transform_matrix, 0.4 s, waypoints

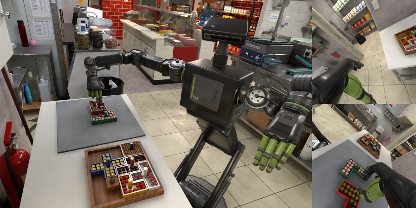R 342 -559 109, 1 2 -100, 36 93 2, 29, tips 15 25 124, 24 69 125, 6 69 125, -10 40 66, -21 39 60. L 342 361 305, 0 0 -100, -100 0 0, 96, tips 15 12 123, 21 -106 124, 4 -106 125, -13 -107 122, -28 -104 102. Base. Camera 909 440 684, -65 -60 -46, -70 71 7
right matrix: -0.933 0.361 0.006 0.342 0.361 0.932 0.019 -0.559 0.001 0.020 -1.000 0.109; gripper: 0.029; thumb: 0.015 0.025 0.124; index: 0.024 0.069 0.125; middle: 0.006 0.069 0.125; ring: -0.010 0.040 0.066; little: -0.021 0.039 0.060
left matrix: 0.000 -1.000 0.000 0.342 -1.000 0.000 -0.001 0.361 0.001 0.000 -1.000 0.305; gripper: 0.096; thumb: 0.015 0.012 0.123; index: 0.021 -0.106 0.124; middle: 0.004 -0.106 0.125; ring: -0.013 -0.107 0.122; little: -0.028 -0.104 0.102
base: 0.000 0.000 0.000

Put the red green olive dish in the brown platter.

right matrix: -0.940 0.341 -0.003 0.333 0.340 0.940 0.010 -0.624 0.006 0.008 -1.000 0.104; thumb: 0.015 0.024 0.124; index: 0.024 0.070 0.125; middle: 0.007 0.069 0.125; ring: -0.010 0.040 0.065
left matrix: 0.000 -1.000 -0.001 0.344 -1.000 0.000 -0.001 0.362 0.001 0.001 -1.000 0.305
base: 0.000 0.000 0.001
